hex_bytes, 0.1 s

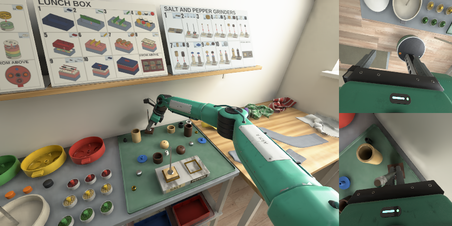R -126 508 703, -49 87 6, 12 -1 99, 6. L -459 232 27, 0 100 0, 93 0 37, 110. Base. Head -22 30. Camera 567, 0 50 86, 100 0 0

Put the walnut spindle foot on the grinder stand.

7FD7B776480A7F3828FFF800800800800800800000800800800800800
